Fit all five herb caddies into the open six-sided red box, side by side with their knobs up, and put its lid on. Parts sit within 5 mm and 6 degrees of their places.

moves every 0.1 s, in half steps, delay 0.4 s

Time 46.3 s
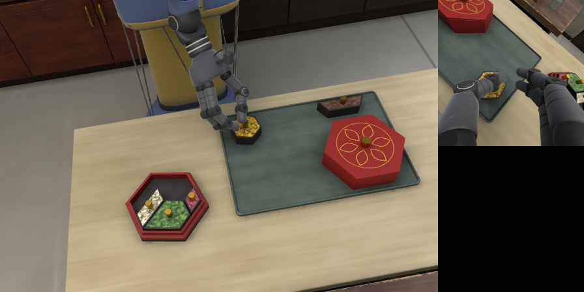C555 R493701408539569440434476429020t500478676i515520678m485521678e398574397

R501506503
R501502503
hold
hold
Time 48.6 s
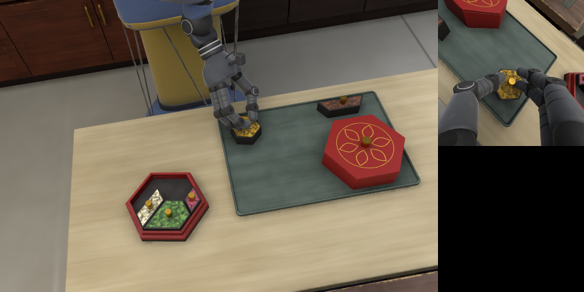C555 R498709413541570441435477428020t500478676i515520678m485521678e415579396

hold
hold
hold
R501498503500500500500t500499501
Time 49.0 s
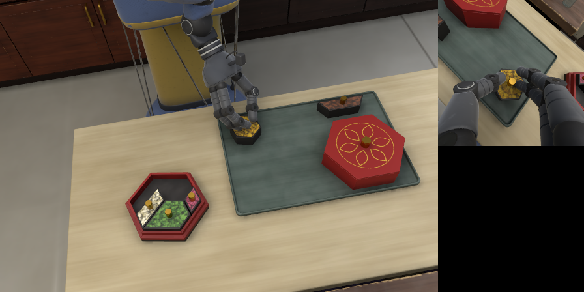C555 R498709413541570441435477428019t500478676i515520678m485521678e415579396

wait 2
R501498503t500505500i500495500m500496500
R500498504
Rt500506500i500495500m500496500
Rt500505500i500495500m500495500
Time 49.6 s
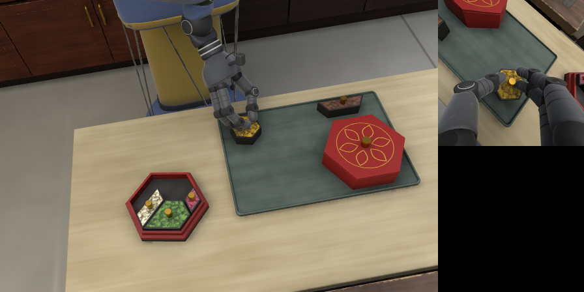C555 R498709413541570441435477428019t500478677i515520678m485521678e414579396

Rt500505500i500495500m500495500
Rt500501500i500495500m500495500
Ri500494500m500499500
Rt500503499i500499500m500497499
Rt500506498i500498499m500496498
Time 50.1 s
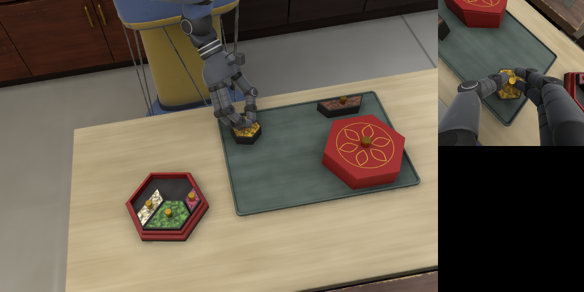C555 R498709414541570441435477428010t500484677i515515678m485518678e415579396

Rt500509497i500497498m500493498
Rt500510496i500496498m500492497
hold
R501492503i500498499m500491497
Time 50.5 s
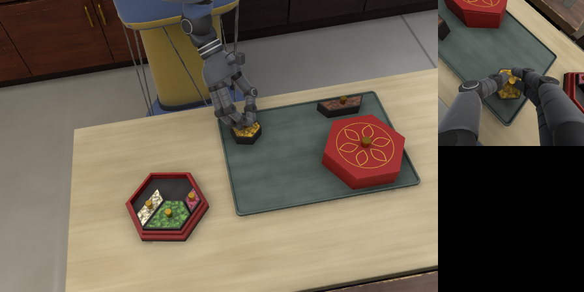C555 R498709414541570441435477428006t500485677i515509678m485517679e415579396

R501478503500504500500t500507497
R496458498500510500500t500505498
R492440492498520499500i500501500m500492497
R477434477497530501500t500504499
R457438456497538501500t500505498e504424543
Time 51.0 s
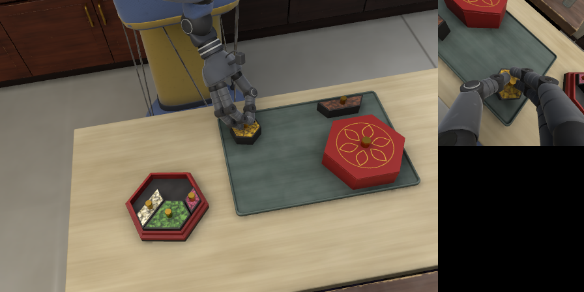C555 R498709414541570441435476428001t500488676i515506676m485517679e415579396

R439452438499544502500t500506498m500491497e495418548
R430468428498546504500t500507497i500499500e514402566
R429480425497546503500m500490497e524416564
R429488425497544503500e512450539
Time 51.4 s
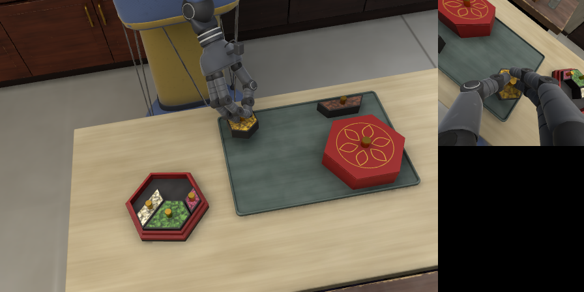C555 R495698411533569436426477437002t500488676i515506676m485517679e419566403

R425496424498544504500e512464533
R422502420498546504500e509478519
R430506428498544504500e501502498
R438508435499540502500e492518484
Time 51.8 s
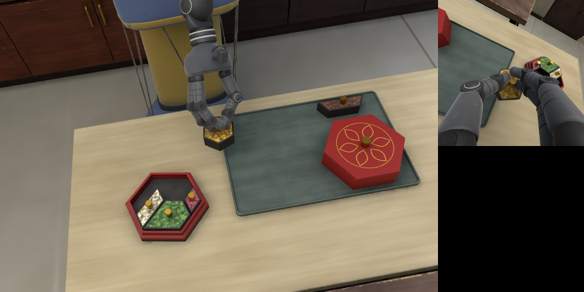C555 R480691396511568428410476463001t500488677i515506676m485517679e421548415

R450516449499532502500
R465522464498526504500
R481524479498518504500
R494520493
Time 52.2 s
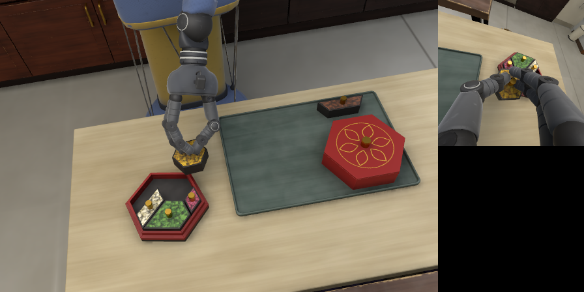C555 R464691380487568428404474493001t500488676i515505676m485517679e421543419

R499512502
hold
R501500503
hold
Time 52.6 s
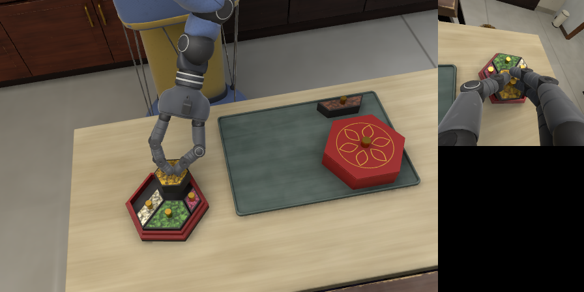C555 R455696371473567431404473511001t500488676i515505676m485517679e422548415

hold
R503498503
hold
hold
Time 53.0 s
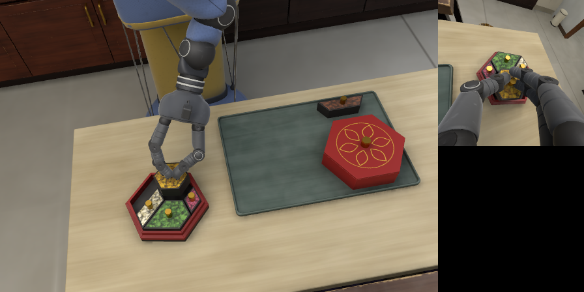C555 R455698371472567431404473512001t500488676i515505676m485517679e424550414

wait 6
R504498502501502498500
R507498499503506499500
R507500499503506499500
R504502500
R501504503
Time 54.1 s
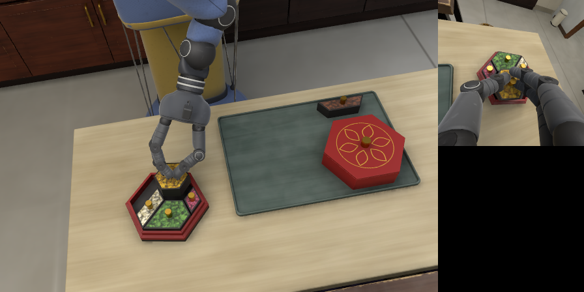C555 R455698371472567431404473512001t500488676i515505676m485517679e424550414

R501506503
R501506503
R501506503
R502504501
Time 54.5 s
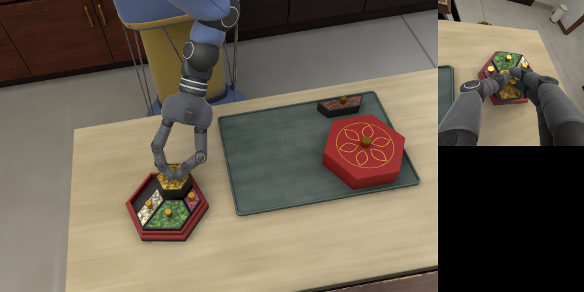C555 R456699371471568433405474515001t500488676i515505676m485517679e424551414

R501500498
R499498497
R499498497
R501502498
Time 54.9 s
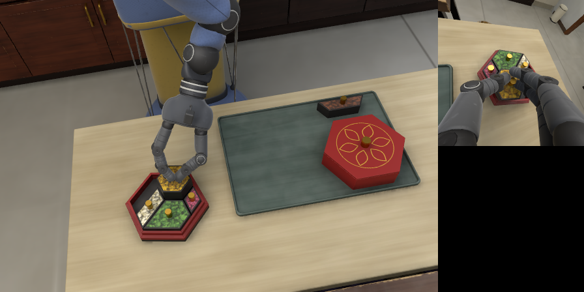C555 R456701371471568433405474515001t500488676i515505676m485517679e424552413

R502504501t500506498m500489496
R501506503
R501506503
R501506503
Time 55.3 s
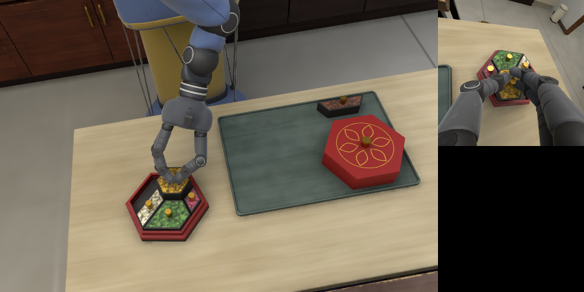C555 R456701370471568433405474515001t500488676i515505676m485517679e424553412

R502504501
R504504502
R503504503
R502504505
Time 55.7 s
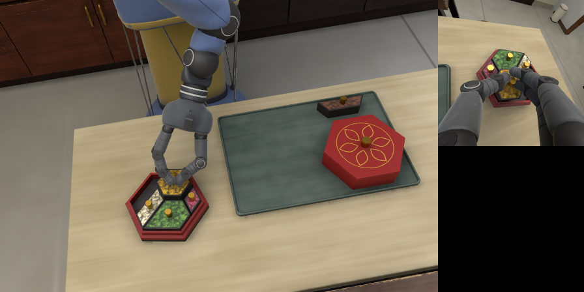C555 R456703370471568433405474515001t500487677i515505676m485517679e425554411

R503504503
R503506503
R503506503
R501506503
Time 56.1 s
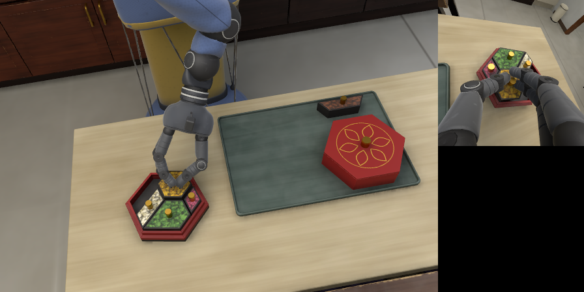C555 R456705369471568433405474515001t500487677i515505676m485517679e425556411

R501504503e505506498
R501504503
R503504503
R501506503
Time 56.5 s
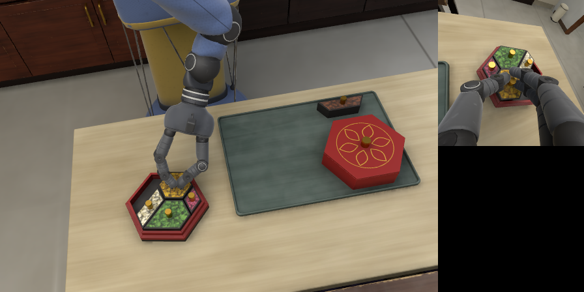C555 R456706370471568433405474515001t500487677i515505676m485517679e426557410

R501496503
R501496503
hold
hold
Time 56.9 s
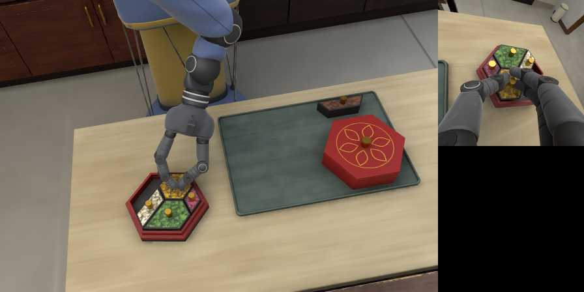C555 R456707370471568433405474515001t500487677i515505676m485517679e428558410

hold
hold
hold
hold
